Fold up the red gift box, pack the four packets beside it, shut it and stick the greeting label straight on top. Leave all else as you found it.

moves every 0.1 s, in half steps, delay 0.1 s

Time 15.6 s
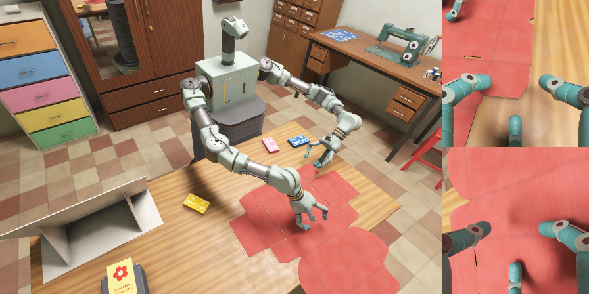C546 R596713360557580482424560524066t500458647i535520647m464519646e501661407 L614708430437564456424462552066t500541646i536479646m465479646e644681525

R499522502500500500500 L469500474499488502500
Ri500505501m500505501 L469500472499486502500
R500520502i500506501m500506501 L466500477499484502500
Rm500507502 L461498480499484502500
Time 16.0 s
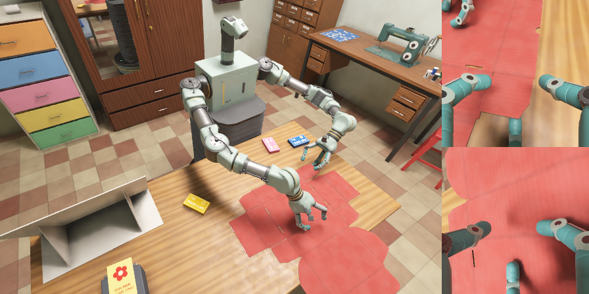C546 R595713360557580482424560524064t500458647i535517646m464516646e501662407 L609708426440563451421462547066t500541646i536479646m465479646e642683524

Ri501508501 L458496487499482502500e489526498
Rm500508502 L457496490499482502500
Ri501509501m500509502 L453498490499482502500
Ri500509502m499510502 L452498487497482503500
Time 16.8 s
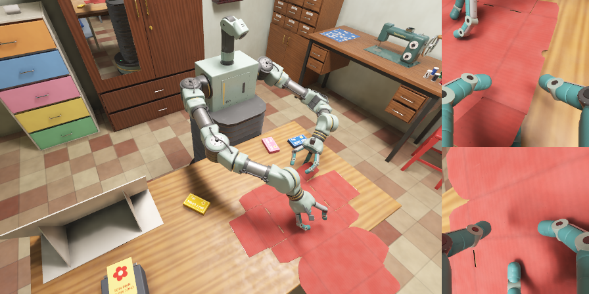C546 R595713360558580482424560524066t500458647i536519646m465518646e501662407 L595708420449561439414460532069t500541646i536479646m462476647e639690522

Ri500510501m498511502 L489436453m504506500
L510422438m507507499
Rm496512503 L531432419m510507499
Rm494514503 L544450406m513506499
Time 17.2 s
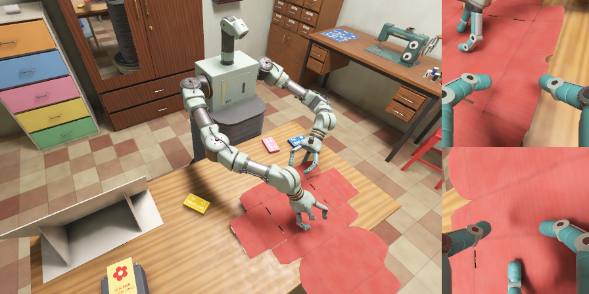C546 R596712361558580482424561524065t500458647i536521647m468517645e501662407 L592701414451561437413460529072t500541646i536479646m456478647e638687515

Rm492517503 L547478403498500500500m515505498
Ri499506500m489520504 L545500410m518503498
Rm485523505 L536518426m520501498
Ri499504500m483526504 L528522442m522499498
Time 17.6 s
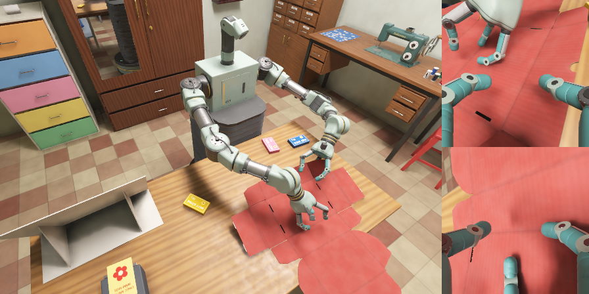C546 R596712360559579482425561524061t500458647i536524647m472508644e501662407 L599696400451561438413459528071t500541646i536479646m454484647e634680504

Ri498503500m480530503 L520524454m524498498
Ri495503500m477532503 L513526460m526498497
Ri491503499m474534502 L508520465m529498497
Ri487502499m472536501 Lm531498496
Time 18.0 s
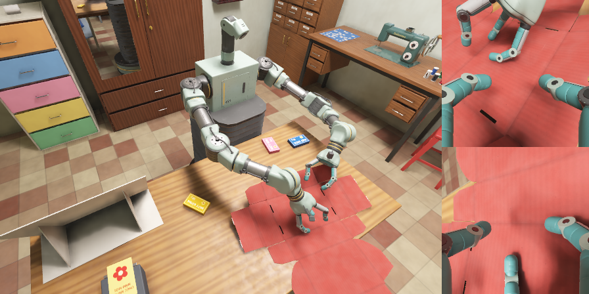C546 R596712359558579480425561524064t500458647i545523647m475509645e501662407 L604701393452561438413459527072t500541646i536479646m452484647e631680499

Ri483501499m470538500 L496500482m532499495
Ri481500498m470539498 Lm533499495
Ri479499498m468540497 Lm535499494
Ri477498497m467541496 L494490485m536500493
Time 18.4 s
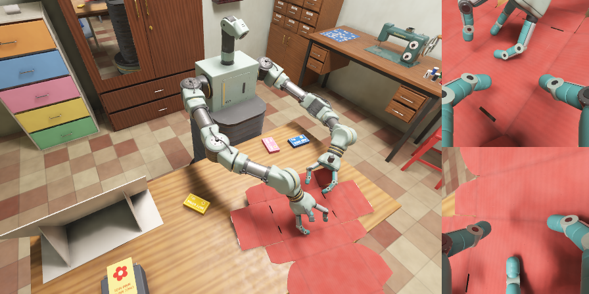C546 R595712358558579480425562523068t500458647i547524647m472512645e501662407 L605704392452562438413459527072t500541646i536479646m454482647e630680497

Ri475497497m467542496 Lm538500492
Ri480498497m465541495 Lm538502492
Ri498498500m463540495 Lm539503491
Ri509498502m462541495 L495484489m540503490
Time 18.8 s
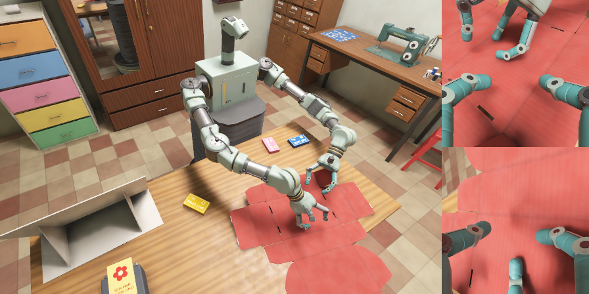C546 R596712359558579481425561524055t500458647i524522645m473516644e501662407 L605704392451562438413459527071t500541646i536479646m456479647e630681497

Ri513499502m462540495 L501486494m541503489
L513490505m542503488
L529496518m542503488
L544498529m541503487
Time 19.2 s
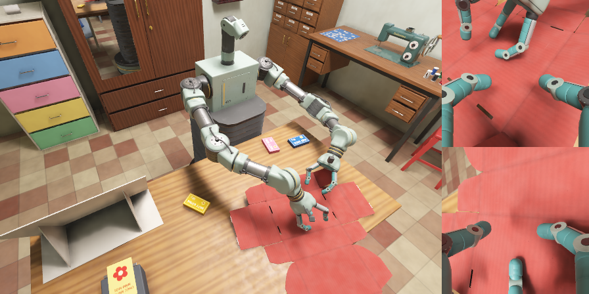C546 R596712359559579481425562524060t500458647i533520646m472517644e501662407 L605705392451561438413459528069t500541646i536479646m460479647e630681498

L554500539m538503486
L560498546
Rm471539495 L567496550e526504543
Rm476538495 L574492555m526502487e528502549
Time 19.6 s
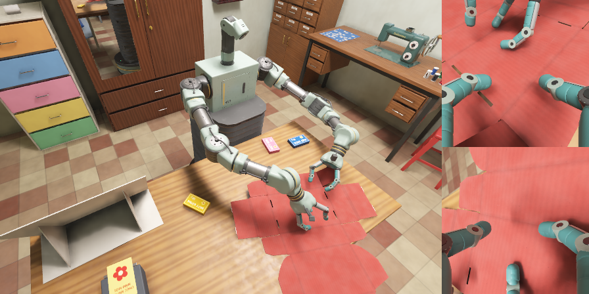C546 R596712360559579482425562525069t500458647i535520646m459518644e501661407 L612707398450560438414459529062t500541646i536479646m474478646e634683504

Rm483538496 L579488560m520504489
Rm489536496 L580480563m512507492
Rm498526498 L576482562m497504500
Rm502524499 L568478556m490501505
